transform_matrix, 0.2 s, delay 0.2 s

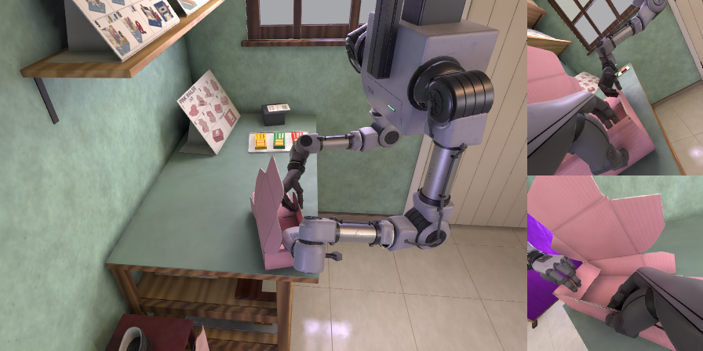R 293 -71 862, -22 82 -54, 97 16 -16, 2, tips 15 37 124, 21 54 125, 5 54 125, -11 53 122, -29 50 109. L 339 118 856, -2 -31 -95, 5 95 -31, 42, tips 15 -21 124, 23 -78 125, 5 -78 125, -11 -41 63, -27 -38 57. Base. Camera 553 811 1653, -13 -80 -58, -98 19 -4
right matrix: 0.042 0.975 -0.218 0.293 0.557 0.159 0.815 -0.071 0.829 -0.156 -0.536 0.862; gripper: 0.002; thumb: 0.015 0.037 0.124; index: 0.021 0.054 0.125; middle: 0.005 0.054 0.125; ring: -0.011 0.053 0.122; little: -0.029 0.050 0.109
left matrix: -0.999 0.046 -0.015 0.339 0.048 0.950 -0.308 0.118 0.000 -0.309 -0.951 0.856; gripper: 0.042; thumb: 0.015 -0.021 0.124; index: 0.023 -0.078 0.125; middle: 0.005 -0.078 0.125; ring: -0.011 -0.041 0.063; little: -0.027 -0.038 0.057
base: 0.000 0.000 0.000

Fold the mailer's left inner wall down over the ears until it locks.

right matrix: 0.043 0.975 -0.219 0.293 0.557 0.159 0.815 -0.071 0.829 -0.157 -0.536 0.862; gripper: 0.015; thumb: 0.015 0.031 0.124; index: 0.022 0.062 0.125; middle: 0.005 0.061 0.125; ring: -0.012 0.062 0.122; little: -0.031 0.059 0.109
left matrix: -0.999 0.045 -0.008 0.339 0.046 0.982 -0.181 0.123 0.000 -0.182 -0.983 0.852; gripper: 0.022; thumb: 0.015 -0.025 0.124; index: 0.023 -0.071 0.125; middle: 0.005 -0.075 0.125; ring: -0.011 -0.040 0.063
